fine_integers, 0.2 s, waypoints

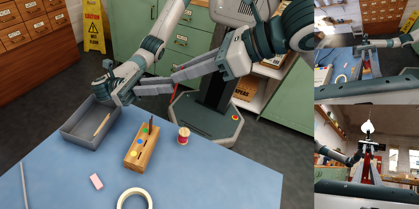R 696 19 259, -16 89 42, 98 17 0, 24. L 693 38 305, 13 -75 -64, -98 -18 0, 24. Camera 1049 198 587, -59 -37 -72, -56 82 5
69588,1899,25935,-7889,-9362,-12311,2374,69291,3783,30451,18760,-15645,8695,2417

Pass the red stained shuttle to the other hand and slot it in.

69551,1892,25912,-7831,-9404,-12355,4505,69313,3816,30438,18771,-15646,8695,0
